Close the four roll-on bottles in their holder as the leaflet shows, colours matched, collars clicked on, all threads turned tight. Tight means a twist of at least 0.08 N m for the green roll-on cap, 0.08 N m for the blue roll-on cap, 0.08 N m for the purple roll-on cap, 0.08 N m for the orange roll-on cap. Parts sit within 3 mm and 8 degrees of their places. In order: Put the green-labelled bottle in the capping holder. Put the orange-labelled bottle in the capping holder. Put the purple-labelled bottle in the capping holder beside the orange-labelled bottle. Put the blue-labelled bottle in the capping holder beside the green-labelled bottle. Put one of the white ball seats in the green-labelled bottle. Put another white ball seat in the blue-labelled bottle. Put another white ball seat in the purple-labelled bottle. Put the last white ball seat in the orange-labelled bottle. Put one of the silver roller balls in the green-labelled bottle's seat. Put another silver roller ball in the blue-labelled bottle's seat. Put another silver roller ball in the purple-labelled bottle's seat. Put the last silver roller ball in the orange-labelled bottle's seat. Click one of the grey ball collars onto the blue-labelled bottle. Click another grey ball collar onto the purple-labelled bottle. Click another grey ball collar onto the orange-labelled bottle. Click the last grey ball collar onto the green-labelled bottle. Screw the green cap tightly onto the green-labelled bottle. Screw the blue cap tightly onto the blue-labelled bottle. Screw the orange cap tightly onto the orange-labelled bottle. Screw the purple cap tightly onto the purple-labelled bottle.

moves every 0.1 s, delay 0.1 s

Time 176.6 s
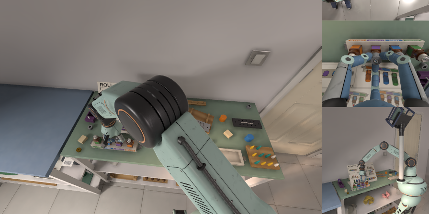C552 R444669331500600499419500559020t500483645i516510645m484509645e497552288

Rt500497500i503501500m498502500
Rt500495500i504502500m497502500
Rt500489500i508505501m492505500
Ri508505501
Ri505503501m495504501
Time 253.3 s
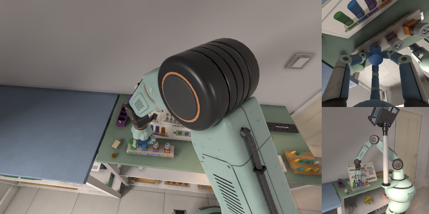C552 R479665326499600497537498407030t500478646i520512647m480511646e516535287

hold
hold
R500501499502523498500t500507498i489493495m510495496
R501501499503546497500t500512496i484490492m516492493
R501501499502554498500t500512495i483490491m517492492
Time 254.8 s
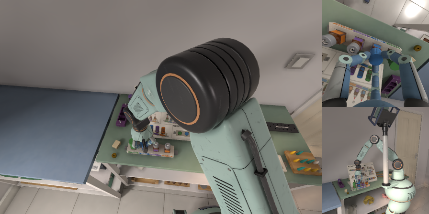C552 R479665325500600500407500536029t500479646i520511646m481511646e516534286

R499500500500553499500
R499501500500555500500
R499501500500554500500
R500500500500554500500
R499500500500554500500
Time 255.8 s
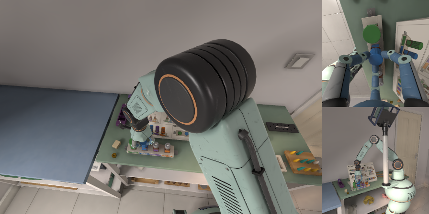C552 R478665326500600500576500565029t500478646i520511646m481511646e515535286

R500501501501554499500
R500500500500554499500
R500500501500555500500
R501501501501555500500
R501500501500550500500
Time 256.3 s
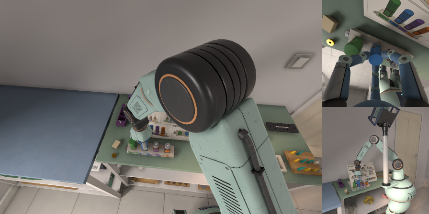C552 R478666326500600500595500468029t500478646i520511646m481511646e515535286

R501500501499530500500
hold
R500500500500502500500
hold
hold
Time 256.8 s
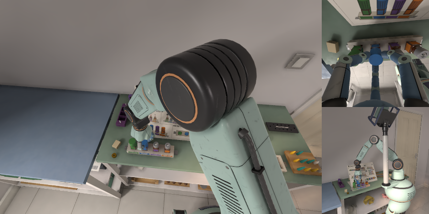C552 R479666326499600499576500435029t500478646i520511646m481511646e515535287

Rt500509496i486493494m511493495
Rt500503499i495498499m504498499
Rt500499500i501501500m499501500
Rt500497500i503502500m498502500
Rt500495500i504502500m496502500
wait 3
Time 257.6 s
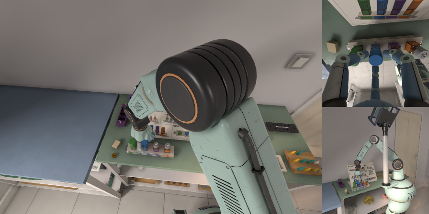C552 R479666326499600499576500435038t500473647i524514647m477513647e515535287

R500500500501496500500
R500497498501477500500t500499500
R500494497500456500500
R500496499500447500500
R500499500500445500500m500501500
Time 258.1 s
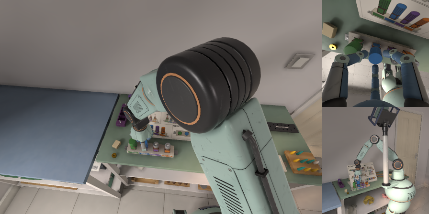C552 R479664325500600500597500476040t500472647i525514647m476514647e516534286

R500500500500445500500
R500500500499444501500m499501500
R500500500499445501500
R500500501500445501500
R500500500500446500500
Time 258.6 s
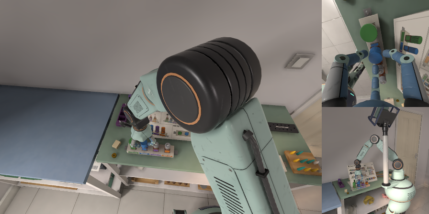C552 R479664325500600500576500566041t500472647i525514647m475515647e516534285

R500500500500445500500
R499500500499444501500
R500500500499445500500
R500500500500444500500
R500500500500444501500
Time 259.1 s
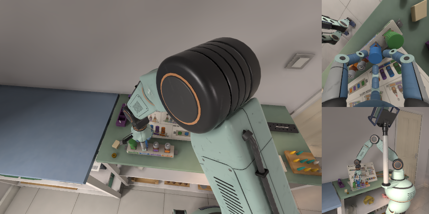C552 R479664325500600500481500598041t500472647i525514647m475515647e516534285

R500500500499445501500
R500500500500445500500
R500500500500444500500
R500500500500444500500
R500500500500444500500
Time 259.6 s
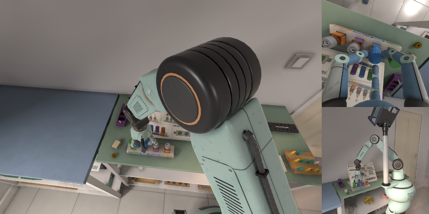C552 R479664325500600500402500521041t500472647i525514647m475515647e516534285

R500500500499444500500
R500500500499444500500
R500500500500445501500
R500500500500445501500
R500499500500445500500
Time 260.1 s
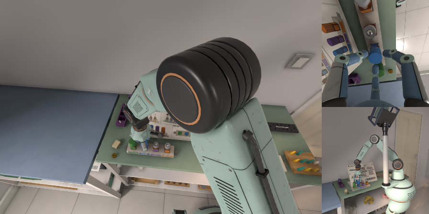C552 R479664325500600500434500425041t500472647i525514647m475515647e516534285

R500500500500444500500
R500500500499444501500
R500503500499445501500
R500504500500449500500t500505500i495498500m504497500
R500503500500468500500
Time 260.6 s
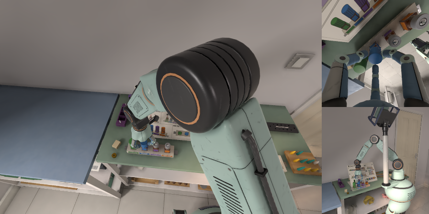C552 R479665326500600500524500403041t500472647i525514647m475515647e516534286

R500501500500489500500t500505500i495498500m504497500
Rt500505500i495497500m505498500
Rt500501500i500499500m505498500
Rt500503498i495497498m504498498
Rt500508496i489493494m510494495
Rt500513495i484491492m514492493
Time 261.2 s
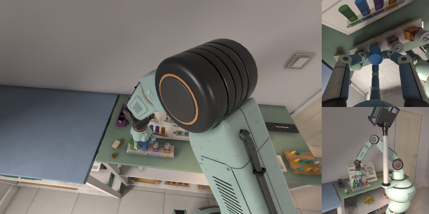C552 R479665326500600500550500413032t500476647i521512647m480512647e515534286

Rt500510496i488493494m511493495
hold
hold
R500500500500523500500
R500500500501547500500
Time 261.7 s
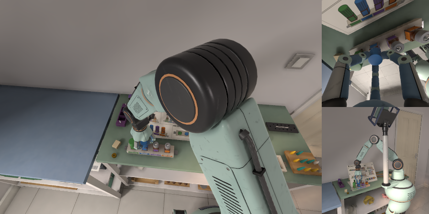C552 R479665326500600500550500413029t500478646i519512646m480512646e515534286

R500500500501554500500i488493494m511493494
R500500500500555500500t500511496i486492494m513492494
R500500500500554499500t500512495i485491493m515491493
R500499500500556499500t500513494i484490492m515490492
R500499500500555500500
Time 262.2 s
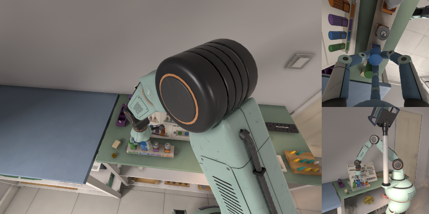C552 R479666325500600500457500410029t500478646i519511646m480512646e515534286

R500500500500555500500i484491492
R500500500500554499500
R500500500500555499500
R500500500500555500500
R500500500500555500500
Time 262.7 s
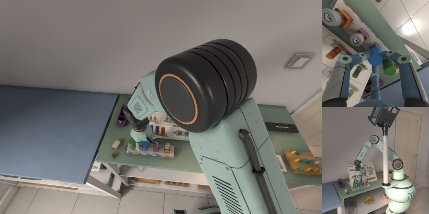C552 R479666326500600500402500482029t500478646i519511646m481512646e515535286

R500500500500555499500
R500500500500555499500
R500500500501555499500
R500500500501554500500
R500500499500555500500
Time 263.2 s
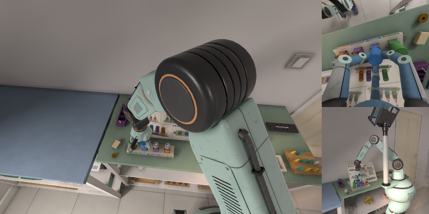C552 R479666326500600500444500583029t500478646i519512646m481512646e515535286

R500500500500555500500
R500500500500554499500
R500500500500555499500
R500500500500554500500
R500499500501555500500
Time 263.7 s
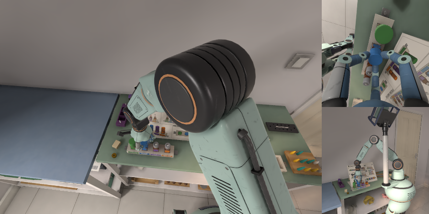C552 R479666326500600500543500590029t500478646i519512646m480512646e515535286

R500499499501556499500m514489492
R500500499500555499500
R500500500500555500500
R500500500500555500500
R500500500500555500500
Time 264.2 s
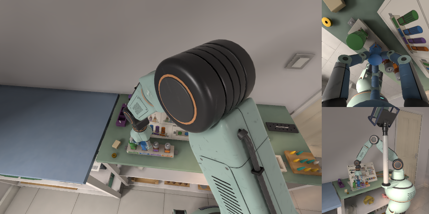C552 R479666325500600500600500507029t500478646i519512646m480511646e515535286

R500500500501551499500
R500500500500531499500
R500500500500511500500
Rt500511496i487492494m512491494
R500499500t500509496i490493495m510492495
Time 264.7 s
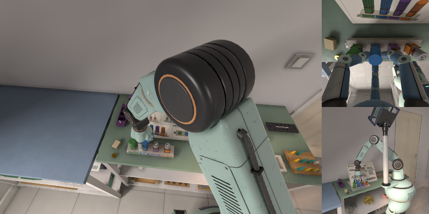C552 R479666326500600500581500441029t500478646i519512646m480511646e515535286

hold
hold
Rt500507498i493495497m507495497
Rt500502499i498499499m502499499
Rt500499500i501501500m499501500
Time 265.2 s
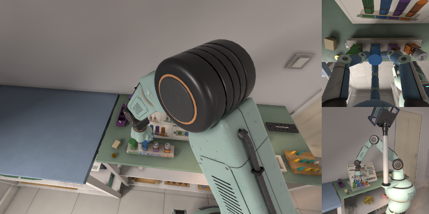C552 R479666326500600500581500441029t500477646i519511646m480511646e515535286

Rt500497500i503502500m497502500
Rt500496500i503502500m497502500
hold
hold
Ri502501500
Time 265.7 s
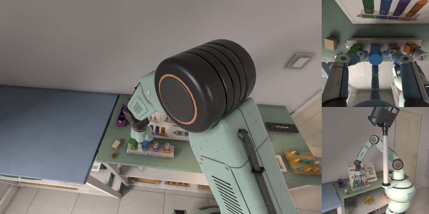C552 R479666326500600500581500441038t500473647i523513646m476513646e515535286

R500500500500495500500m499501500
R500498500500477500500
R500496500500460500500t500499500
R500497500500452501500
R500499500499452501500
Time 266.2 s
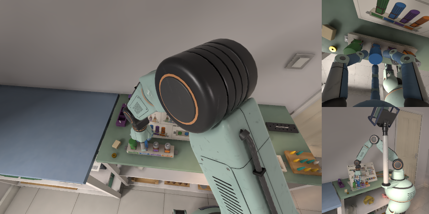C552 R479665326500600500593500462040t500472647i524514646m475514646e515534286

R500499500499452500500
R500500500500451500500
R500500500500450501500
R500500500500451501500
R500500500500452500500
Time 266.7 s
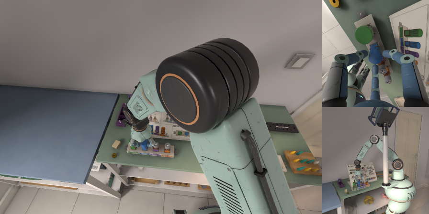C552 R479665326500600500580500560041t500471647i524514646m475514646e516534286

R500500500500452500500
R500502500499451500500
R500504500499455500500t500505500i496498500m504498500
R500504500500474500500
Rt500505500i496498500m504498500
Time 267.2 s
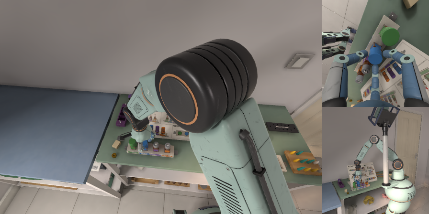C552 R479666325500600500503500600040t500472647i524514646m476514646e515535286

R500500500500499500500t500505500i496497500m504498500
Rt500503500i496497500m501499500
Rt500502499i499499499m502499499
Rt500506497i493495496m508495496
Rt500511495i487492493m515492493
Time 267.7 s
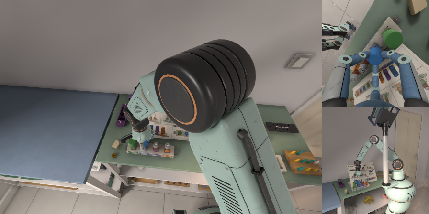C552 R479666326500600500495500600032t500476647i520512647m478512647e515535286

Rt500513494i484491492m517490492
hold
Rm515491493
hold
hold
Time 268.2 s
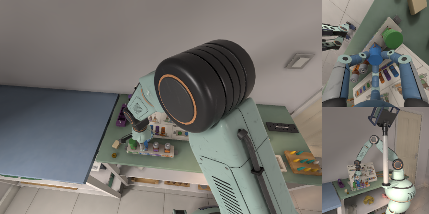C552 R479666326500600500495500600029t500478646i519511646m481512646e515535286

R500500500500524500500
R500500500500548500500
R500500500500555500500
R500500500500556500500
R500500500500555500500m514489492
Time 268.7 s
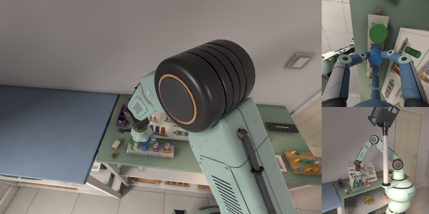C552 R479666326500600500559500581029t500478646i520511646m481512646e515535286

R500500500500552499500
R500499500500533499500i483494492m512487493
R500499500501512500500i481496492
Ri480498492m509485494
R500499500500501500500i479499492
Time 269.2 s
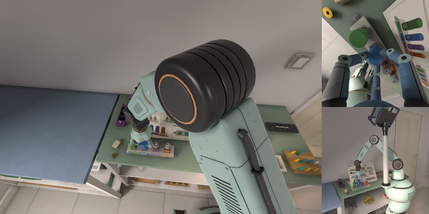C552 R479666325500600500594500533029t500478646i522508646m483514645e515535286

Rt500509496i486496494m507488495
Rt500503499i495499499m503496499
Rt500499500i502500500m500501500
Rt500497500i503502500m498501500
R500500500t500497500i503502500m497501500
Rm498500499
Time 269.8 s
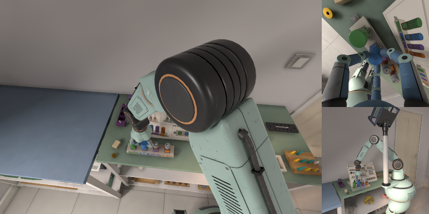C552 R479666325500600500595500532034t500475646i524508646m481516646e515535286

hold
Rt500499500i500502500m498499500
Rt500499500i500503500m497499501
Rt500498500i499504500m497498501
hold
Rm498499500
hold
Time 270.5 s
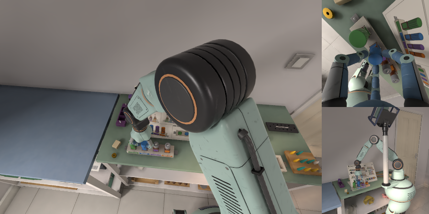C552 R479666325500600500595500532039t500472646i524513646m477514646e515535286

R500498500
R501485500
R505472500500498500500t500495500i505503500m495503500
R522471499500491500500
R541478499500484500500m496502500
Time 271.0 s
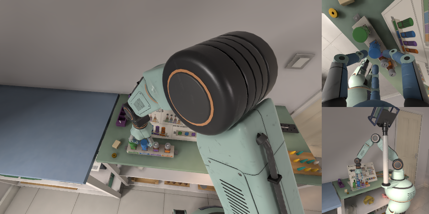C552 R480660325500600500594500533041t500471646i525514646m475514646e518531283

R553488501500477500500
R559496503499471500500
R560500506499469500500
R561500507500468500500
R561500507500468500500
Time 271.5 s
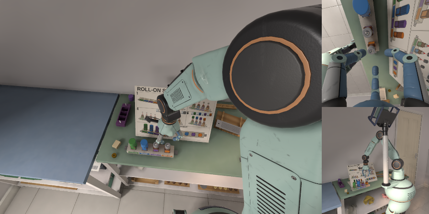C552 R512654327499600500565501576050t500467646i529516646m471516646e534522280

R561500507500468499500
R561500507500469499500
R562500507500469499500
R562500507500468499500
R561501508500468500500
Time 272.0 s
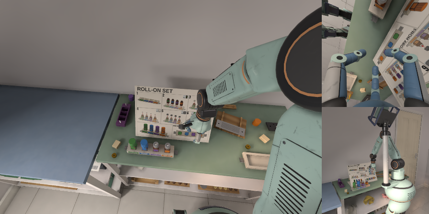C552 R546654331499600500511500599050t500467646i529516646m471516646e550520281

R561502511500468500500
R560503513500468499500
R560506516501468499500
R559508520501468499500
R558509522500469499500
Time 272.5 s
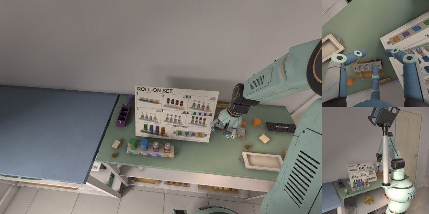C552 R579655338499600500452499588050t500467646i529516646m471516646e565524285

R557510524500469499500
R557511525501468499500
R557512526501468499500
R556512526501468499500
R556512525501469500500
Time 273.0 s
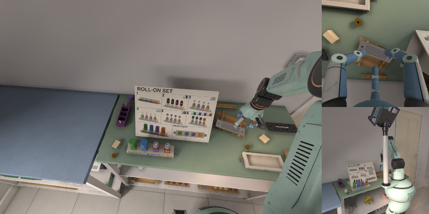C552 R610661351499600500411500545050t500467646i529516646m471516646e581536295

R556511525501469500500
R557512525501468499500
R553513524501468499500
R547515522501471499500
R535518516501480499500
